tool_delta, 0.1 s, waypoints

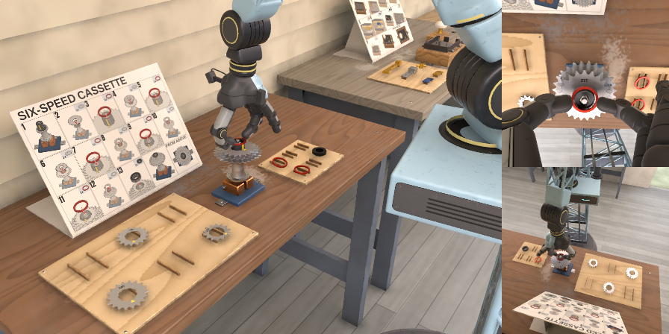R -31 554 1097, -7 100 6, 64 0 77, 35, tips 0 -31 158, 30 113 166, 0 27 160, -30 113 166. Camera 693, 0 50 87, 100 0 0

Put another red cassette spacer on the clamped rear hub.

R500500501500501500496t500501499i500500500m500497499r500500500
